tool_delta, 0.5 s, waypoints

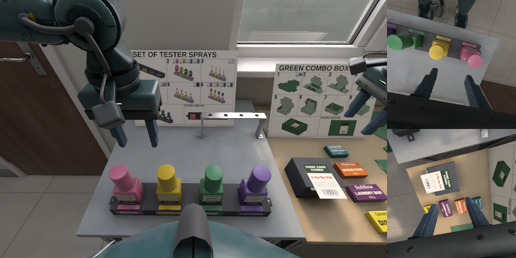R 412 280 313, 0 100 -1, 0 1 100, 54. L -110 252 226, 1 100 1, -100 1 1, 54. Base. Head 0 45. Camera 504, 0 70 71, 100 0 0

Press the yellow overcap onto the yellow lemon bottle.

R500500501 L498504494499501499500 B500500500
